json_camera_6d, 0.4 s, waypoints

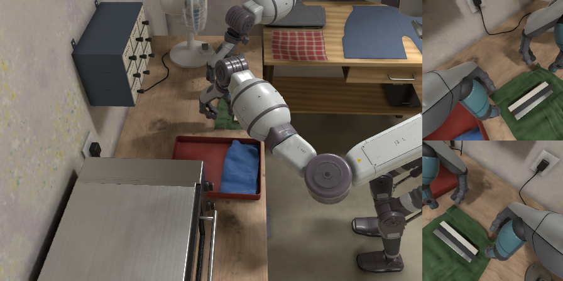R 61 -235 1510, 29 73 62, -95 27 13, 44, tips 22 26 153, 30 90 155, 6 91 155. L 41 -105 1388, 35 58 74, 91 -1 -42, 44, tips 21 -26 153, 30 -90 154, 6 -90 154. Base. Camera 1855, -4 -67 -74
{"right": {"position": [0.061, -0.235, 1.510], "rotation": [0.071, 0.628, -0.775, -0.953, 0.272, 0.134], "gripper": 0.044, "thumb": [0.022, 0.026, 0.153], "index": [0.030, 0.090, 0.155], "middle": [0.006, 0.091, 0.155]}, "left": {"position": [0.041, -0.105, 1.388], "rotation": [0.235, -0.815, 0.530, 0.906, -0.013, -0.422], "gripper": 0.044, "thumb": [0.021, -0.026, 0.153], "index": [0.030, -0.090, 0.154], "middle": [0.006, -0.090, 0.154]}, "base": [0.000, 0.000, 0.000]}

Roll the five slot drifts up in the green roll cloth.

{"right": {"position": [0.063, -0.228, 1.522], "rotation": [0.084, 0.628, -0.773, -0.960, 0.258, 0.106], "gripper": 0.032, "thumb": [0.022, 0.031, 0.153], "index": [0.030, 0.083, 0.155], "middle": [0.006, 0.084, 0.155]}, "left": {"position": [0.041, -0.105, 1.388], "rotation": [0.235, -0.815, 0.530, 0.907, -0.013, -0.422], "gripper": 0.044, "thumb": [0.021, -0.026, 0.153], "index": [0.030, -0.090, 0.154], "middle": [0.006, -0.090, 0.154]}, "base": [0.000, 0.000, 0.000]}
